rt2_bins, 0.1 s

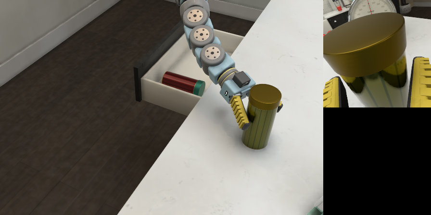R 650 -612 1011, 85 -45 -28, -47 -88 0, 92. Base. Camera 746 -1354 1677, -35 66 -67, 88 47 0

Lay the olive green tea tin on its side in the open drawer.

0 128 128 128 128 128 128 0 128 128 128
